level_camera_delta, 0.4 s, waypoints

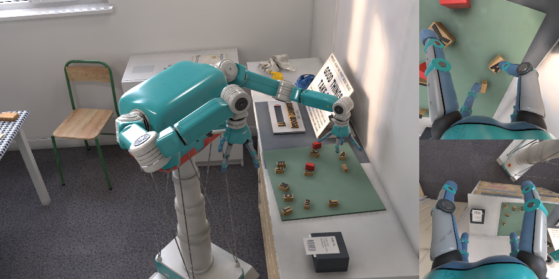R 26 849 1085, 0 100 0, 63 0 78, 126, tips 0 -73 123, 72 0 123, 0 72 123, -72 0 123. L 499 1210 1576, 3 100 -1, 47 0 88, 49, tips 0 31 123, 93 0 111, 0 -32 124, -91 0 113. Base. Camera 1288, -4 58 81, 100 8 0

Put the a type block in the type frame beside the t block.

R500500500 L520519504499500498501t500500500i503500497m500500500r496500496 B500500500
